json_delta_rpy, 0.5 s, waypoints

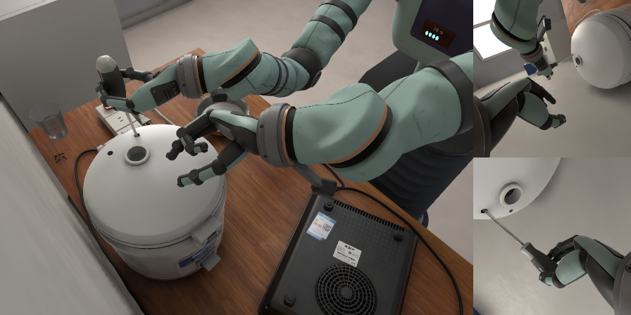R 698 -267 391, 29 -95 -9, 95 30 -10, 23, tips 12 20 104, 19 57 105, 4 56 105. L 722 -45 428, 85 -25 -47, 28 96 0, 15, tips 13 -20 104, 13 -59 105, 5 -37 62. Camera 834 185 778, -39 -45 -80, -76 65 1

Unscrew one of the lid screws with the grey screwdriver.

{"right": {"position": {"x": -11.4, "y": -2.6, "z": -3.2}, "rotation": {"roll": 0.2, "pitch": -2.6, "yaw": 20.4}, "grip": 0.11, "thumb": {"thumb_x": 4.6, "thumb_y": 15.1, "thumb_z": -4.0}, "index": {"index_x": -0.6, "index_y": -7.5, "index_z": -2.0}, "middle": {"middle_x": -0.1, "middle_y": -7.0, "middle_z": -3.1}}, "left": {"position": {"x": 0.8, "y": -0.2, "z": -0.5}, "rotation": {"roll": 0.1, "pitch": 0.1, "yaw": 0.0}, "thumb": {"thumb_x": 0.1, "thumb_y": 0.0, "thumb_z": 0.0}, "index": {"index_x": -0.2, "index_y": -0.2, "index_z": 0.0}, "middle": {"middle_x": -0.1, "middle_y": 0.0, "middle_z": 0.3}}}
